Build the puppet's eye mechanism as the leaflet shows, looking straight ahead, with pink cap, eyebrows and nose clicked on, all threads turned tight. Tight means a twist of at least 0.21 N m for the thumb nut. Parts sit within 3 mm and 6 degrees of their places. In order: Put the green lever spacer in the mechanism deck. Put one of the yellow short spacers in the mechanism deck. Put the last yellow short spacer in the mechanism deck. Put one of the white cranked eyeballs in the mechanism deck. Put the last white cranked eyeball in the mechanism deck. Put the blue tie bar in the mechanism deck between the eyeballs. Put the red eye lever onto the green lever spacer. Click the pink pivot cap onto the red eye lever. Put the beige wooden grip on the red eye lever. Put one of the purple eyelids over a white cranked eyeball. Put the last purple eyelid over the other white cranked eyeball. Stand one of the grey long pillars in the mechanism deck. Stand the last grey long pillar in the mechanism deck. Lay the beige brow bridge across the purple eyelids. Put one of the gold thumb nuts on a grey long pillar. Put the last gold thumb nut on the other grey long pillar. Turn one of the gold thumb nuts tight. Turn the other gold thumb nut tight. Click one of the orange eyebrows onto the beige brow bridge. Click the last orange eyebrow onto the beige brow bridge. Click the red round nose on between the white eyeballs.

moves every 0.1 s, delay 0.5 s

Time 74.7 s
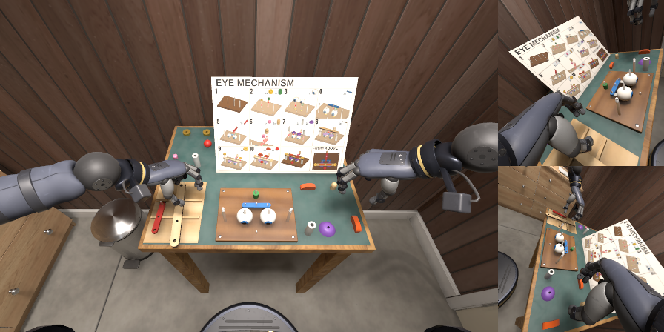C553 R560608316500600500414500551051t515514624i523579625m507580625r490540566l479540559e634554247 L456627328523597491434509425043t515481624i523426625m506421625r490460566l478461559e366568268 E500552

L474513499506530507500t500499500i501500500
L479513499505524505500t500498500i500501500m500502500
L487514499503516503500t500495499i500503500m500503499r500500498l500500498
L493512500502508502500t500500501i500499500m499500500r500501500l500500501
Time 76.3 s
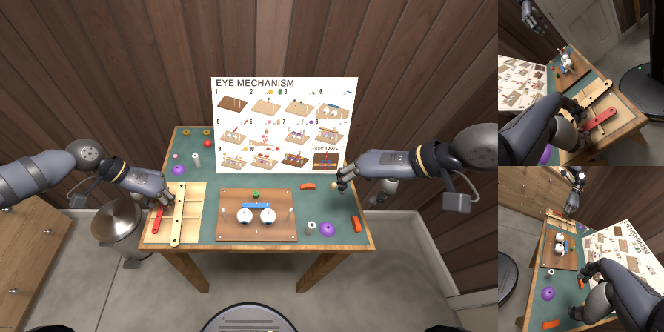C553 R560608316500600500414500551051t515514624i523579625m507580625r490540566l479540559e634554247 L433642327500600500400500505023t515472625i524434625m506434625r490460566l479461560e367569270 E500552

hold
hold
Lt500494500i500505500m500505500
hold
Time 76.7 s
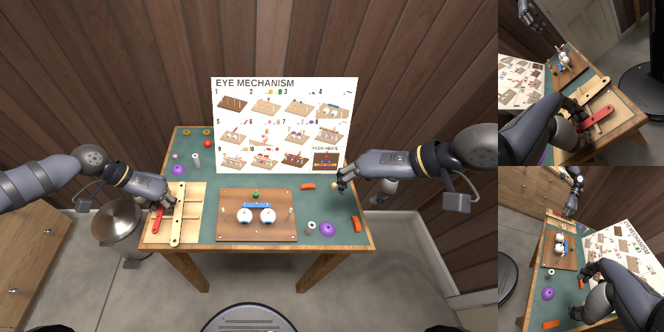C553 R560608316500600500414500551051t515514624i523579625m507580625r490540566l479540559e634554247 L433645327500600500400500505023t515472625i524434625m506434625r490460566l479461560e367571271 E500552

Lt500494500i500505500m500505500
Lt500495500i500505500m500505500
Lt500499500i500501500m500501500
Lt500494498i499502499m500502499r500500499l500500499
Lt501488495i499504498m499504497r500500497l501500497
Lt501484495i499507498m499507497
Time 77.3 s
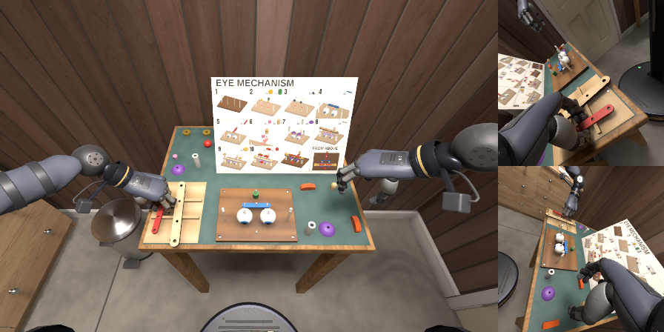C553 R560608316500600500414500551051t515514624i523579625m507580625r490540566l479540559e634554247 L433646327500600500400500505016t515468625i524437625m506438625r490460566l479461560e368571271 E500552

L500495500t501486495i499507498r500500497l501499497
L500486500r500500497l501499497
L503475501t501487496m500507497e497489500
L510464502r500500497l500500498e498487503
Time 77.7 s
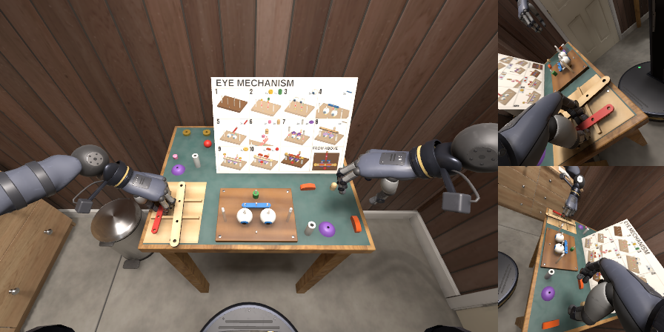C553 R560608316500600500414500551051t515514624i523579625m507580625r490540566l479540559e634554247 L433646327500600500400500505013t515468625i524439626m507439626r490460566l478461560e368571271 E500552

L522464505e503491511
L537475509r500499497l500500498
L547486512
L550492513500499500500
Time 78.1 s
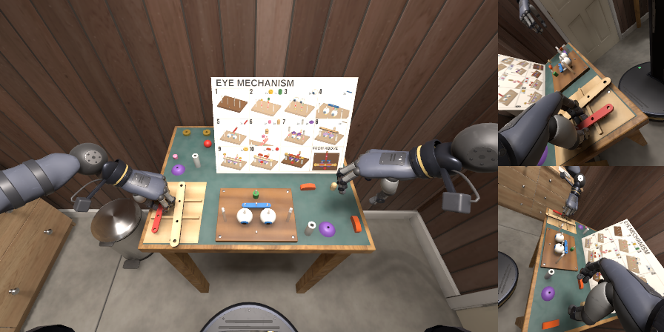C553 R560608316500600500414500551051t515514624i523579625m507580625r490540566l479540559e634554247 L433642327500600500400500505011t515466624i524439625m506439625r490460562l479460555e367569270 E500552

L550493512r500499498l500499499
L550493511500499500500e526506533
L550492512e529503534
L550493512500499500500r499499499l500499499e532502533
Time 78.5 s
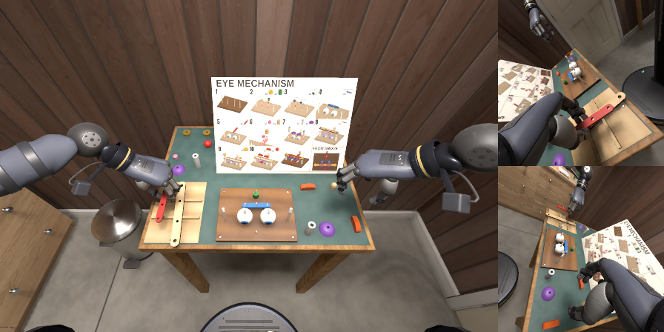C553 R560608316500600500414500551051t515514624i523579625m507580625r490540566l479540559e635554247 L445629330499600500400499505011t515466624i524439625m506440625r490460559l479460553e371568279 E500552

L551493512e533502530
L550493512501499499500e536503528
L549495512e538502526
L549499512500499500500e540502524
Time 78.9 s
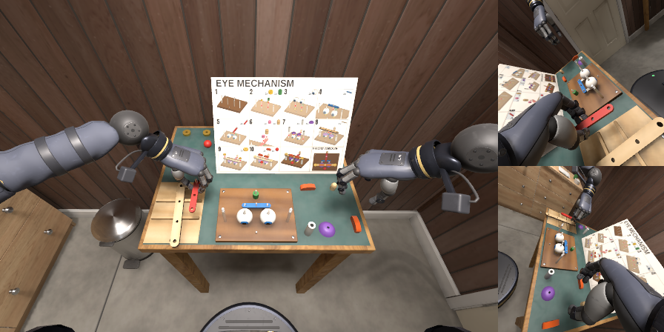C553 R560608316500600500414500551051t515514624i523579625m507580625r490540566l479540559e634554247 L464626334499600500400499504011t515466624i524439625m506440625r490459557l478459552e379571289 E500552

L541509509500499500500
L525524506
L510532502
L501527500
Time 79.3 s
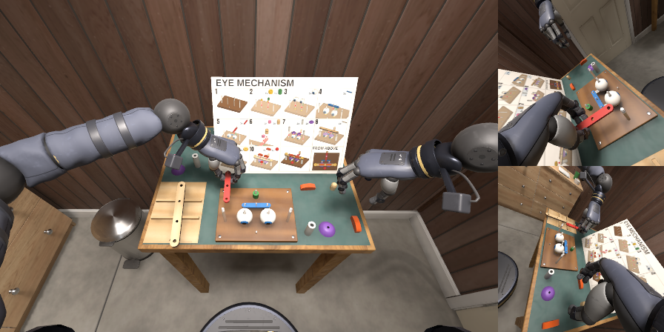C553 R560608316500600500414500551051t515514624i523579625m507580625r490540566l479540559e634554247 L488623340499600500400499502011t515466624i524439625m506440625r490458556l478458551e398572305 E500552

L499516500
L499507500
hold
L500500500
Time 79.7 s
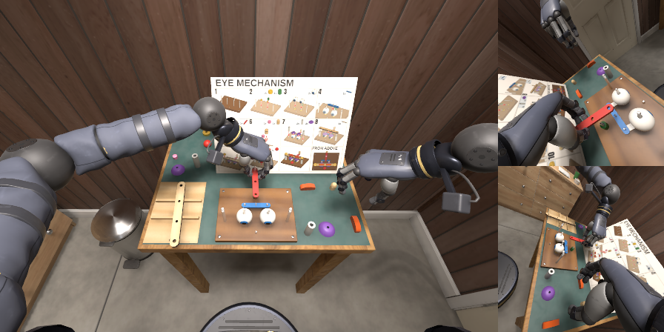C553 R559608316500600500414500551051t515514624i523579625m507580625r490540566l479540559e634554247 L502628343499600499400499501011t515466624i524439625m506440625r490458556l478458551e408575310 E500552

hold
hold
hold
L499501500500501500500
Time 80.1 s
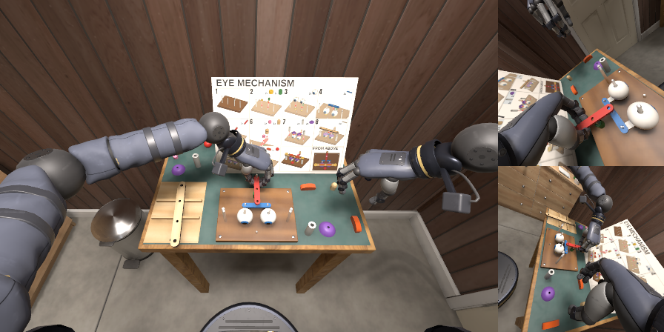C553 R560608316500600500414500551051t515514624i523579625m507580625r490540566l479540559e635554247 L503636344499600500400499501011t515466624i524439625m506440625r490458556l478458551e411579309 E500552

L499503500
L500505500
L500506500
L500506500
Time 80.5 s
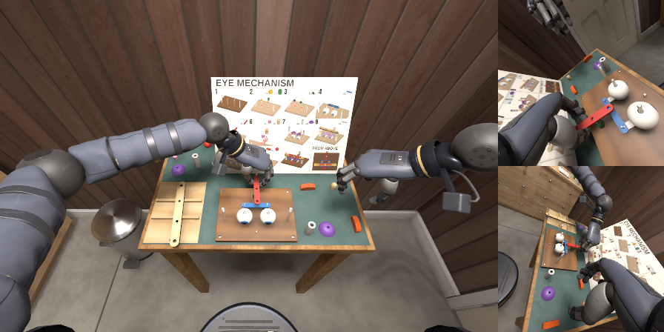C553 R560608316500600500414500551051t515514624i523579625m507580625r490540566l479540559e634554247 L503636344499600500400499501011t515466624i524439625m506440625r490458556l478458551e410579309 E500552

L500505500
L500505499
L500504499
hold
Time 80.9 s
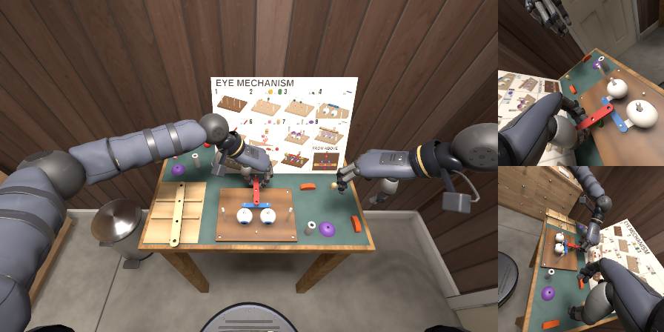C553 R560608316500600500414500551051t515514624i523579625m507580625r490540566l479540559e634554247 L503637344499600500400499502011t515466624i524439625m506440625r490458556l478458551e411580309 E500552

hold
hold
Lt501492498i499504499m500504499
Lt500499500i500501500m500501500
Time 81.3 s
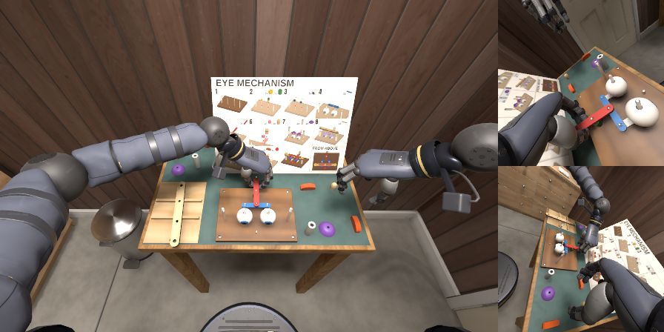C553 R560608316500600500414500551051t515514624i523579625m507580625r490540566l479540559e634554247 L503639344500600500400500502011t515466624i524439625m506440625r490458556l478458551e411581308 E500552

Lt500501500i500499500m500499500
Lt500502500i500497500m500497500
Lt500503500i500496500m500496500
Lt500504500i500496500m500496500
Lr500502502l500501501
Lr500502506l501502505
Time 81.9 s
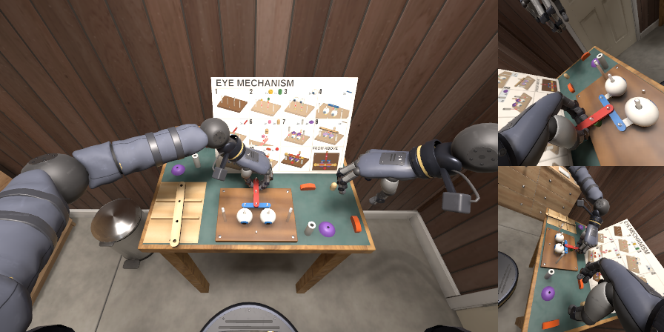C553 R560608316500600500414500551051t515514624i523579625m507580625r490540566l479540559e634554247 L503640343499600500400499502014t515468625i524439626m506439626r490458556l478458551e411581308 E500552

Ll500501504
Ll501502504
Lr500500502l501502503
Lr500500502l501501503
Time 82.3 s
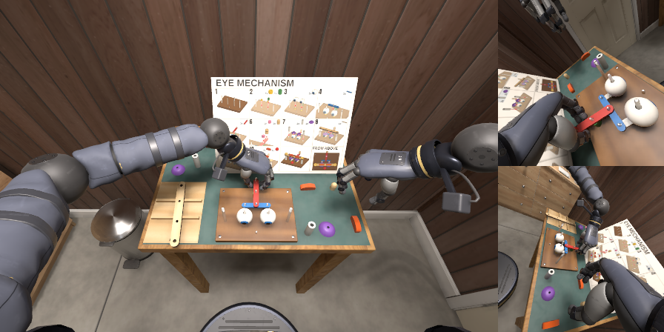C553 R560608316500600500414500551051t515514624i523579625m507580625r490540566l479540559e634554247 L503640343499600500400499502021t514471625i524435626m506435626r490458556l478458551e411581308 E500552

Lr500500502
Lr500500502
L500495500r500500502l500500501
L500485500r500500502l500500501
L496475502e494485504
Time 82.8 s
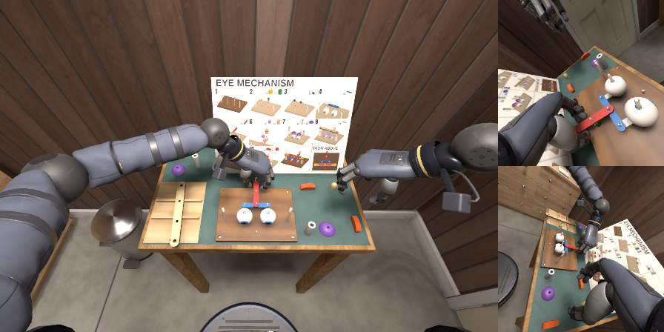C553 R560608316500600500414500551051t515514624i523579625m507580625r490540566l479540559e634554247 L503640343499600500400499502023t514472624i524434626m506434626r490460563l479462558e411581308 E500552

L485470508
L474473513
L466481517
L461488520
L460491521
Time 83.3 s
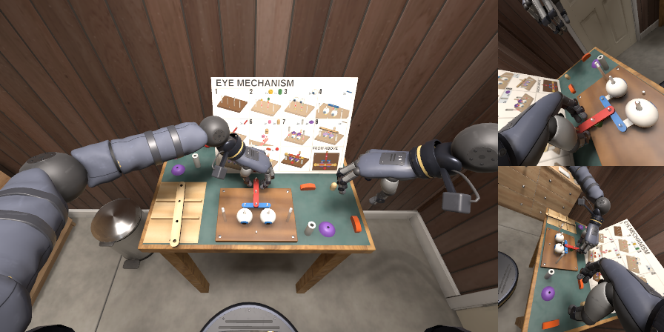C553 R560608316500600500414500551051t515514624i523579625m507580625r490540566l479540559e634554247 L503637343499600500400499502023t514472624i524434626m506434626r490460565l478461559e411580309 E500552

L463492519
L469493515e489493495
L478495511e493492498
L489498505e497497499
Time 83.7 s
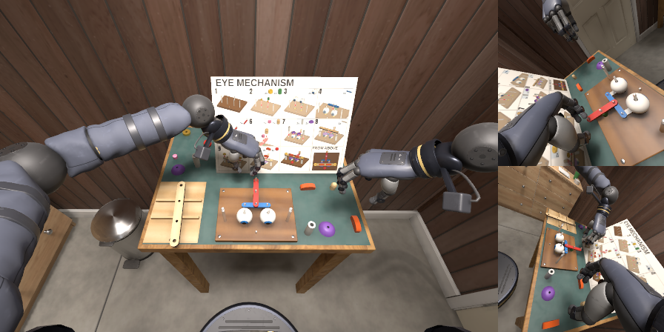C553 R560608316500600500414500551051t515514624i523579625m507580625r490540566l479540559e634554247 L493626349500600500400500502023t514472624i524434626m506434626r490460566l478461559e404574308 E500552

hold
hold
hold
Lt501501500i500499500
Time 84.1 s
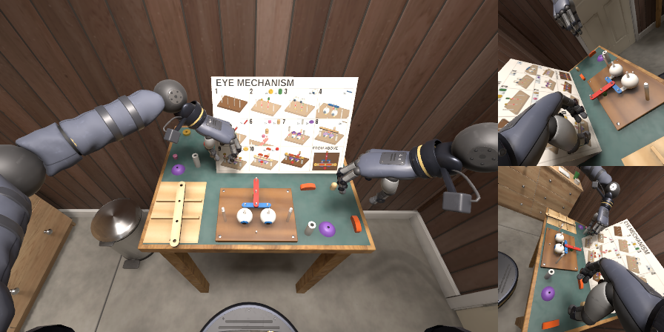C553 R560608316500600500414500551051t515514624i523579625m507580625r490540566l479540559e634554247 L478623357500600500400500502023t514472624i524434626m506434626r490460566l478461559e398572305 E500552

L500500500t500508501i499491502m499507495
Lt500521502i497477502m499518480
Lt500532500i495468499m499520465
Lt501531497i495471496m499514459
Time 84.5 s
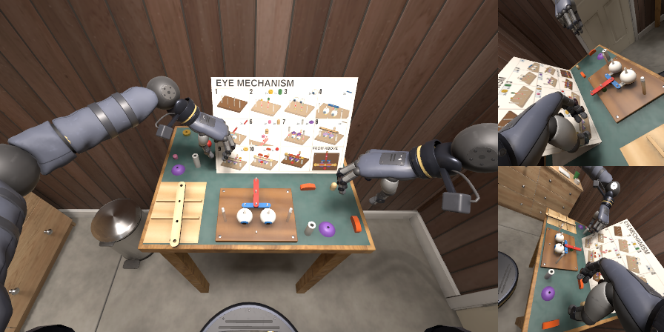C553 R560608316500600500414500551051t515514624i523579625m507580625r490540566l479540559e634554247 L475622358500600500400500502023t514472624i524434626m506434626r490460566l478461559e397571305 E500552

Lt501521496i496483496m500504472
Li496493498m501500486
Lt500504499m501500495
hold
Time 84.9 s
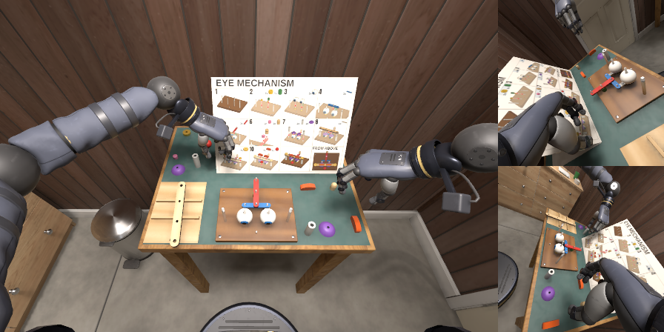C553 R560608316500600500414500551051t515514624i523579625m507580625r490540566l479540559e634554247 L475622358499600500400499502038t514486626i522418628m506448612r490460566l478461559e397571305 E500552

hold
hold
L494496503500499500500t500491502i500503501
L486493508500497500500t500482502i500511502
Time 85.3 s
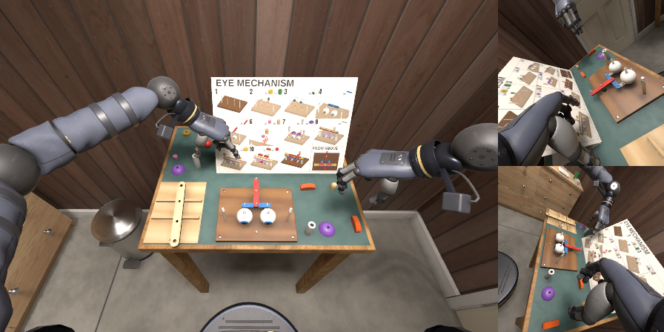C553 R560608316500600500414500551051t515514624i523579625m507580625r490540566l479540559e634554247 L475622358499600500400499502072t515512623i516394624m505456576r490460566l478461559e397571305 E500552

L474499514500494500500i500511501
L465509517500492500500t500489500i500513500
L460515519500490500500t500490500i500511500
L460516520500490500500t500488500i500512500
L461516520501491500500t500488500i500512500e493502494
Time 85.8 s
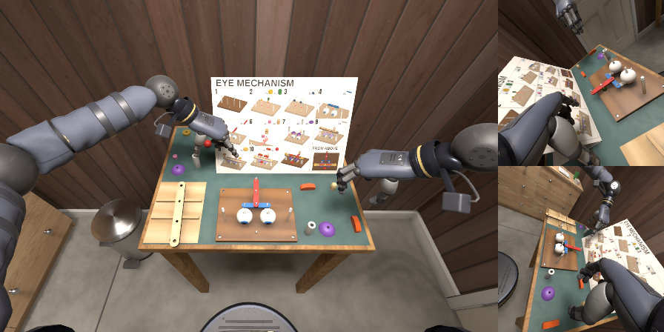C553 R560608316500600500414500551051t515514624i523579625m507580625r490540566l479540559e634554247 L473621359499600500400499501066t515508624i515396624m506456575r490460566l478461559e397571305 E500552

L462516520501491500500t500490500i500512500e495500496
L461516520500491500500t500491500i500512500
L462516519500491500500t500492500i500511500
L467519516500492501500t500498499i500504499m500500499
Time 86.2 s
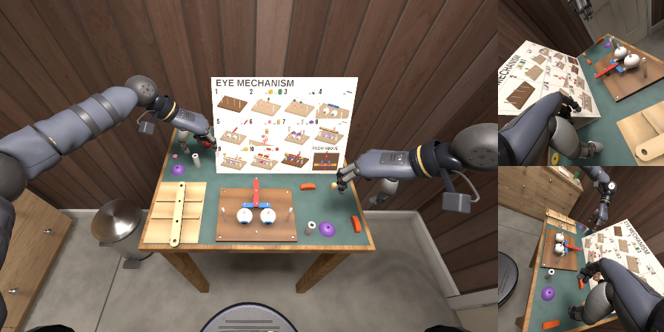C553 R560608316500600500414500551051t515514624i523579625m507580625r490540566l479540559e635554247 L456626368500600499401500487037t515488625i516415626m506456575r490460566l478461559e392572301 E500552

L474520513500494501500t500492498i500508498m500500497r500499498l501499499
L486520507t500499500i500501500m500499500r501500500l501500500
L496516502501499500500t500495499i500505499m500500499r500500499
L500509500t501491498i501509498m500500497r500500497l500500498
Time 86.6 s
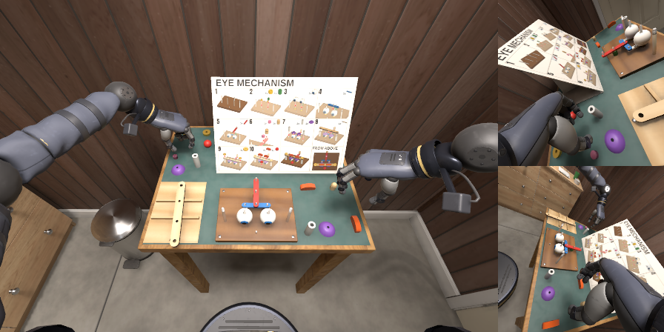C553 R560608316500600500414500551051t515514624i523579625m507580625r490540566l479540559e634554247 L440633377500600500404500474018t515476625i516430626m506457575r490460566l478461559e391573300 E500552

Lt500499500i499500500m500500501r500500501l500500501
Lt500496500i500502500m500500501r500499500l500499500
Lt499505502i499494502m500500502r500500502l500500502
L500500500m500500501
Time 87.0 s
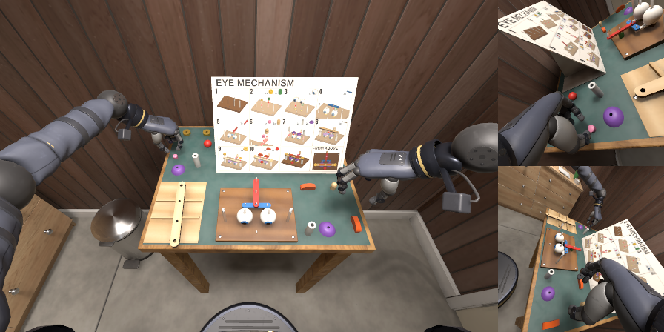C553 R560608316500600500414500551051t515514624i523579625m507580625r490540566l479540559e634554247 L433641380500600500405500468012t515472624i516435625m506456573r490460565l479461559e394577301 E500552

L500503500
L500507499t500502500m500500501
L500511498
L500512499
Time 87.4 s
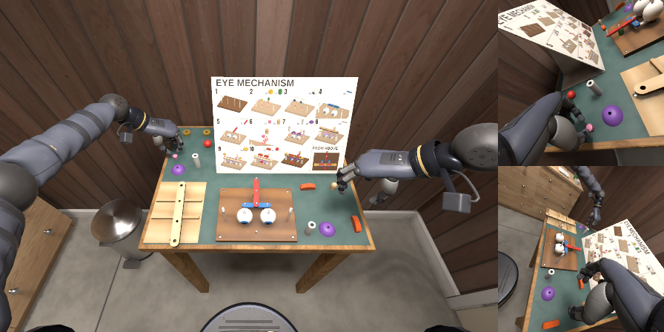C553 R560608316500600500414500551051t515514624i523579625m507580625r490540566l479540559e634554247 L433642380500600500405500468006t515468624i516438624m506456573r490459565l479461559e394577301 E500552

L500510500
L500506500
L500503500
hold
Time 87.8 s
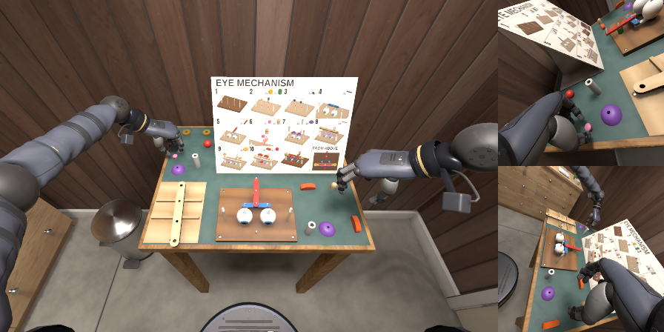C553 R560608316500600500414500551051t515514624i523579625m507580625r490540566l479540559e634554247 L433644380500600500405500468011t515472625i515434625m506457574r490460566l479461560e394578301 E500552

hold
Lt500494500i500505500
hold
Li500505500
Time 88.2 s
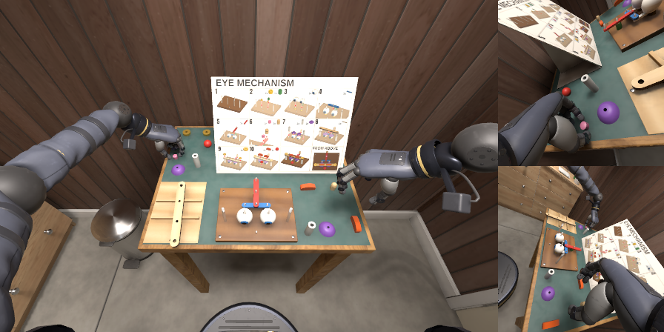C553 R560608316500600500414500551051t515514624i523579625m507580625r490540566l479540559e634554247 L433648380500600500405500468012t515472624i515434625m506457574r490460566l479461560e396580301 E500552

Lt500495500i501506500
Li501506500
Lt501497499i501505498l500500499
Lt501493497i501509496m500500497r500500498l500500498
Lt501490496i502510496r500500497l501500497
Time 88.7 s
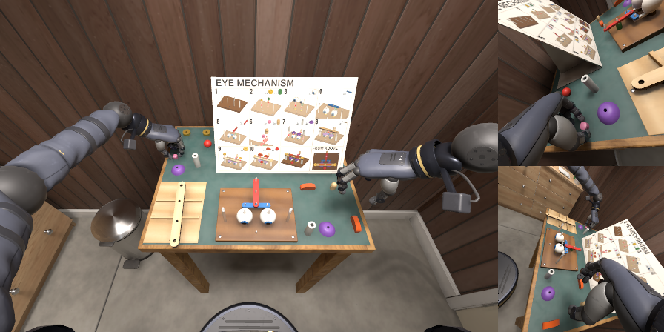C553 R560608316500600500414500551051t515514624i523579625m507580625r490540566l479540559e634554247 L433648380500600500405500468006t515468624i515437626m506457574r490460566l479461560e396580301 E500552

L500496498m500500497r500500497
L500488494t501489497m500500497r500500497l501499497
L500480484t501490497m500500497r500500497
L501476469m500500497r500500497l500500498e465485476
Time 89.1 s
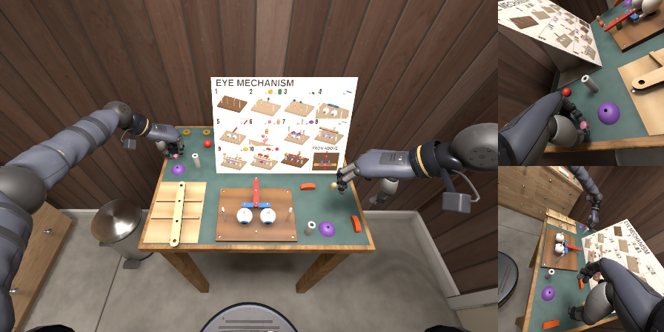C553 R560608316500600500414500551051t515514624i523579625m507580625r490540566l479540559e634554247 L433647380500600500405500468004t515467625i516439626m506457574r490460566l479461560e396580301 E500552

L510478460m500500497r500500497l500500498
L524483461
L536489468m500500497r500499497l500499498
L544492475
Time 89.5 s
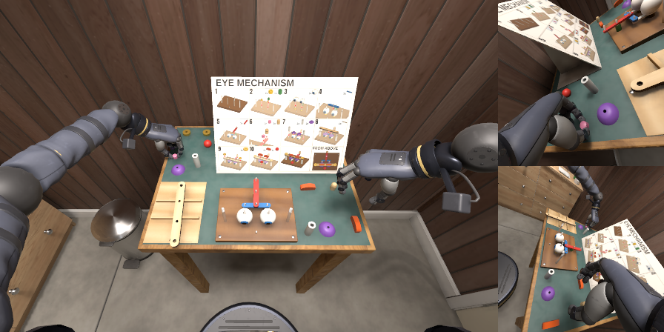C553 R560608316500600500414500551051t515514624i523579625m507580625r490540566l479540559e634554246 L433644378500600500405500468002t515466624i516440625m506456570r490460562l479460556e391578297 E500552

L547495479499500500500m500500497l500499498
L548496481e508499510
L548497483m500499498r499499499l500499499e512499514
L548497483
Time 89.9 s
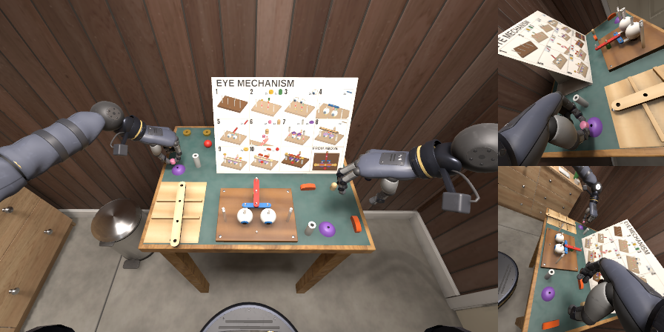C553 R560608316500600500414500551051t515514624i523579625m507580625r490540566l479540559e635554247 L438637365499600501405500468003t515466624i516440625m506456567r490460559l479460554e381574290 E500552

L549497483
L549497483r500498499
L548497483
L548497482
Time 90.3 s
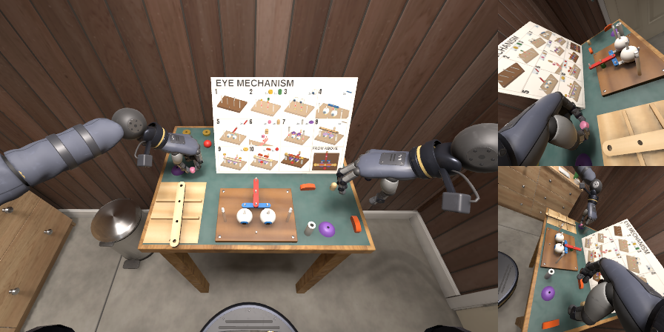C553 R560608316500600500414500551051t515514624i523579625m507580625r490540566l479540559e634554247 L457634354499600500405499468003t515466624i516440625m507456564r490459557l478459551e381573291 E500552

L546497483
L542498485e526504516
L533502489e522504512
L520507493e515506506
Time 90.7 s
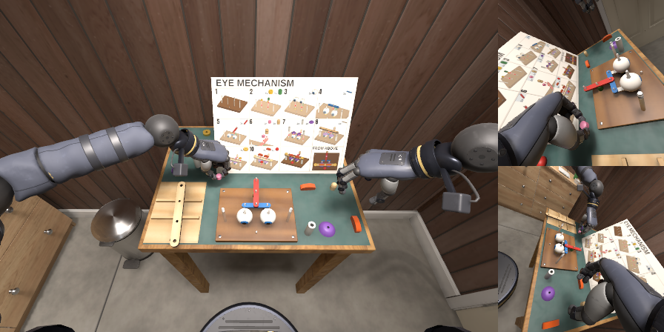C553 R560608316500600500414500551051t515514624i523579625m507580625r490540566l479540559e634554247 L478633347499600500405499468003t515466624i516440625m507455563r490458556l478458551e389575297 E500552

L508509496
hold
Lt502490497
hold
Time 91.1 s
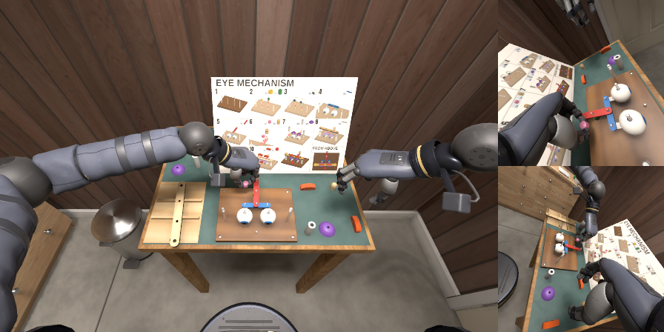C553 R560608316500600500414500551051t515514624i523579625m507580625r490540566l479540559e634554247 L497632339499600500405499468003t515466624i516440625m507455563r490457556l478458551e400577305 E500552

hold
L501500501
hold
L500502502
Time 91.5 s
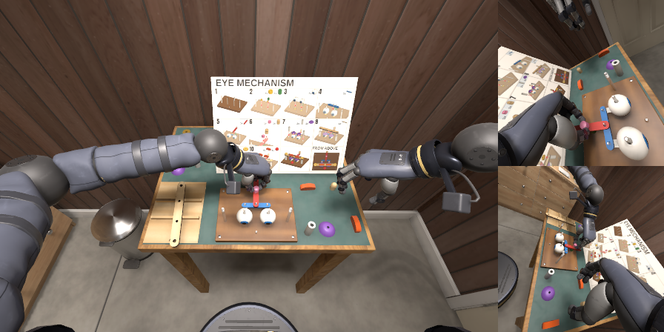C553 R560608316500600500414500551051t515514624i523579625m507580625r490540566l479540559e634554247 L503635337499600500405499468003t515466624i516440625m507455563r490457556l478458551e404579306 E500552

L500504501
L500505500
L500506500
L500505500
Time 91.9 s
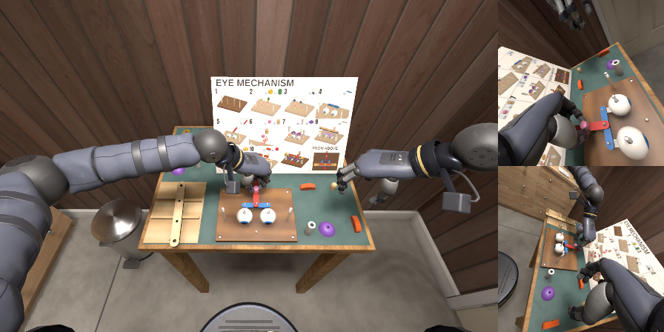C553 R560608316500600500414500551051t515514624i523579625m507580625r490540566l479540559e634554247 L503635338499600500405499468003t516466624i516440625m507455563r490457556l478458551e404579306 E500552

L500503499
hold
hold
Lt501492498i500508498
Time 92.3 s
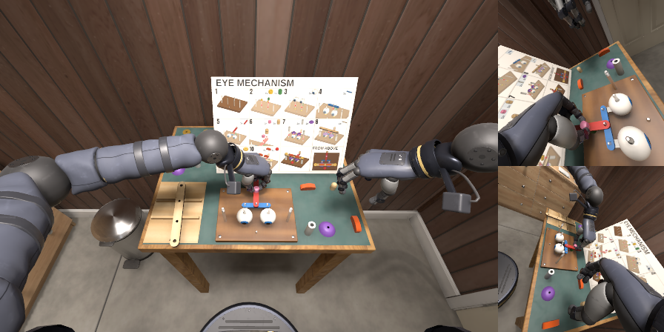C553 R560608316500600500414500551051t515514624i523579625m507580625r490540566l479540559e634554247 L503636338499600500405499468003t516466624i516440625m507455563r490457556l478458551e405580306 E500552

Lt501496499i500503499
Lt500501500i500499500
Lt500502500i501498500
Lt500503500i500497500
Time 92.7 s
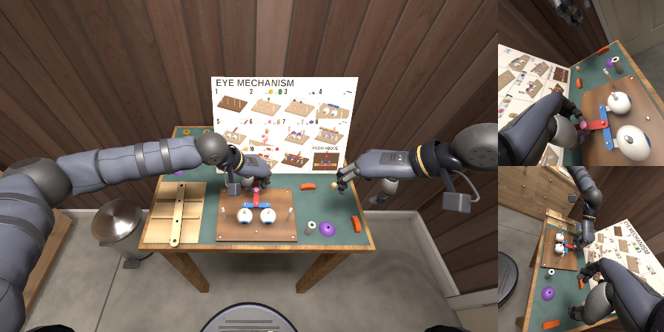C553 R560608316500600500414500551051t515514624i523579625m507580625r490540566l479540559e634554247 L503637338499600500405499468003t516466624i516440625m507455563r490457556l478458551e405581306 E500552

hold
Lm500500501r500501501l500500501
Lt500501500i500499500m500501505r500502504l500502504
Lt499501500i499499500m500501506l500501503
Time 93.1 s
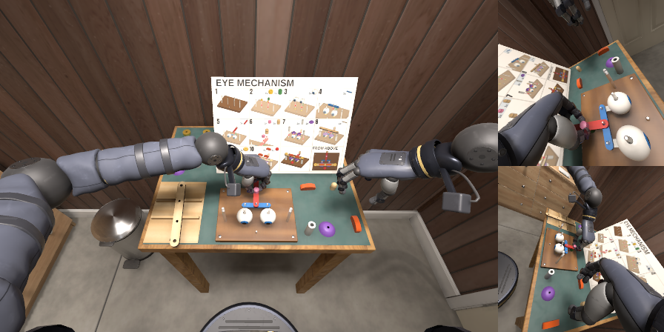C553 R560608316500600500414500551051t515514624i523579625m507580625r490540566l479540559e634554247 L503637338499600500405499468004t516467624i516439625m507455563r490457556l478458551e405581306 E500552

Lm500503506r500502506l501502505
L500499500t499501500m500500506r500500504l501500503
L500493500r500500504l500500503
L500485500m500499504r500500502l500500502
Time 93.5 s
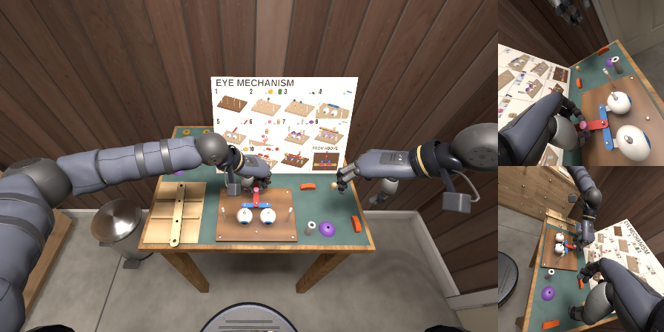C553 R560608316500600500414500551051t515514624i523579625m507580625r490540566l479540559e634554247 L503637338499600500405499468009t516469624i516437625m507455563r490457556l478458551e405581306 E500552

L500487500r500500502
Lr500500502l501500501
L500499500l501500501
Lr500501501
